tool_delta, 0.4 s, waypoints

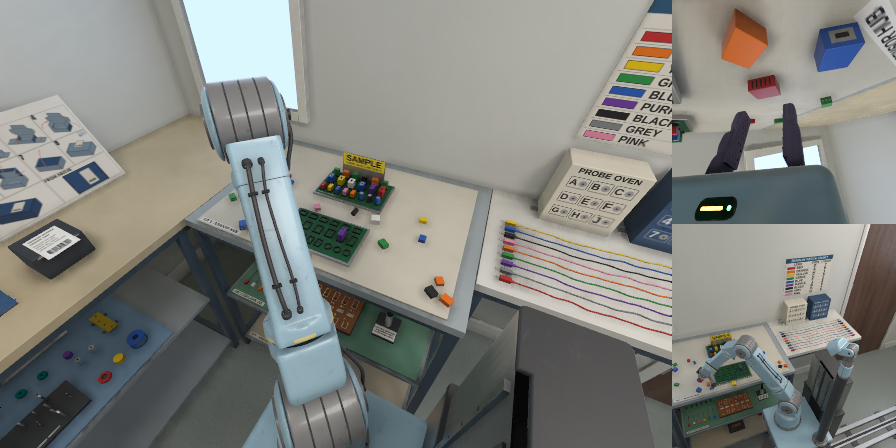R -234 568 691, -19 84 52, -95 -1 -33, 40. Base. Head -63 43. Camera 626, 0 68 73, 100 0 0

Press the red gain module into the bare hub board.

R517497527500500500460
